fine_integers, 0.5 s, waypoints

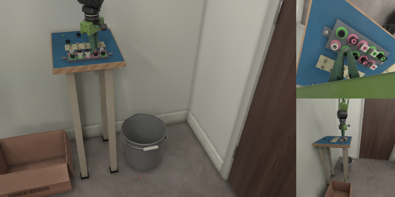R 893 -83 826, 0 0 -100, -100 0 0, 11. Camera -46 -848 1401, 73 37 -58, 47 -88 4
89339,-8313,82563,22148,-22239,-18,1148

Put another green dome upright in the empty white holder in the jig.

89323,-8308,82460,22148,-22239,-18,1750
